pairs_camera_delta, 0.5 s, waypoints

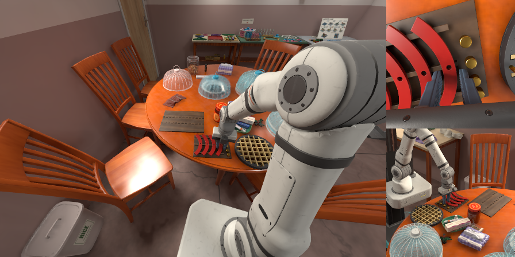R 150 96 692, 0 69 73, 98 16 -15, 26. Camera 597, 0 -68 -73

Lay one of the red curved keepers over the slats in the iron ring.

position x=+0 y=+0 z=+0 grip=-26
